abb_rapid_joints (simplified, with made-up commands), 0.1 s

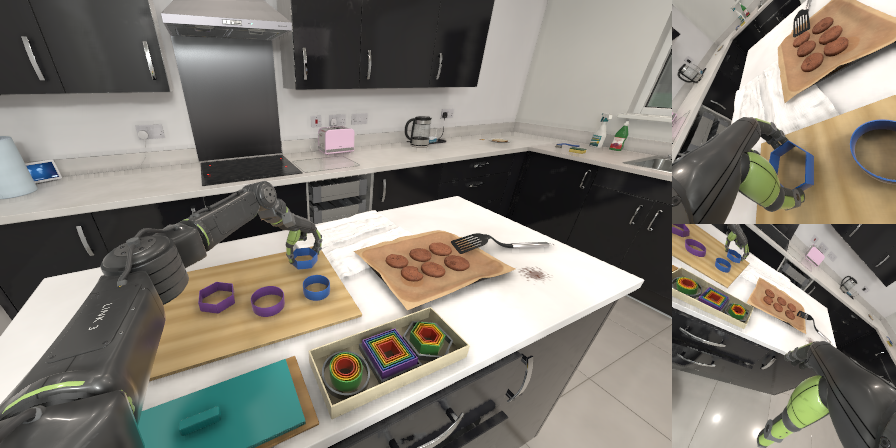R joints 84 55 -42 106 -88 96 -170, 449 -230 1198, 0 0 -100, 76 65 0, 96, tips 15 -12 123, 21 106 124, 4 106 125, -13 107 122, -28 104 102. L joints 85 53 -81 46 103 -60 -33, 628 473 997, 0 0 -100, -94 34 0, 64, tips 16 -7 125, 23 -86 126, 6 -86 125, -10 -41 58, -21 -40 53. Torso joints 440. Base. Camera 102 48 1439, 76 46 -46, 52 -86 0
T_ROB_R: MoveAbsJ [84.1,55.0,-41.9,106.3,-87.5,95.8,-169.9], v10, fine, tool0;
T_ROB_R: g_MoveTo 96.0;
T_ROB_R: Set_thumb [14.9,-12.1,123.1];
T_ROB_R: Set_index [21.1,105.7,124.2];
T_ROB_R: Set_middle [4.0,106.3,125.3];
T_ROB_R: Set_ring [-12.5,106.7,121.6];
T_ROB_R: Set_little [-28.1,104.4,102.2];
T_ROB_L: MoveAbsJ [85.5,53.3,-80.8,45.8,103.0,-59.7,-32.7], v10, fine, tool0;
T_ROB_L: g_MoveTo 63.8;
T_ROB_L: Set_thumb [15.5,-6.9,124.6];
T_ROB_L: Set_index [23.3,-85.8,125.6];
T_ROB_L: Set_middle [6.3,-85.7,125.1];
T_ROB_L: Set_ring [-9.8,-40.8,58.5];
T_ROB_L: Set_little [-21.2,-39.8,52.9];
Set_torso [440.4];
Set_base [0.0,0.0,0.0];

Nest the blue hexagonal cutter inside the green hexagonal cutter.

T_ROB_R: MoveAbsJ [84.1,55.1,-41.9,106.3,-87.5,95.8,-169.9], v10, fine, tool0;
T_ROB_R: Set_thumb [14.9,-12.0,123.1];
T_ROB_L: MoveAbsJ [88.9,54.7,-81.3,50.6,99.8,-61.6,-26.2], v200, fine, tool0;
T_ROB_L: g_MoveTo 48.8;
T_ROB_L: Set_thumb [15.7,-15.6,124.5];
T_ROB_L: Set_index [23.7,-81.6,125.7];
T_ROB_L: Set_middle [6.3,-81.6,124.9];
T_ROB_L: Set_ring [-9.9,-41.4,57.4];
T_ROB_L: Set_little [-21.1,-40.8,51.1];
Set_base [-0.2,0.0,0.0];
